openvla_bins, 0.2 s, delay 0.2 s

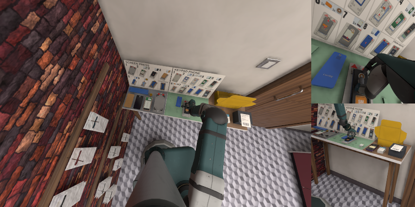R 316 14 1031, -15 24 96, 56 -78 28, 6, tips 18 31 107, 18 61 108, 7 44 65. Base. Head 85 69. Camera 988, 0 -36 -93

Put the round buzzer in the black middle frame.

128 128 128 128 128 128 27 128 125 128 128 132 128 128 128 128 128 128 128 128 128
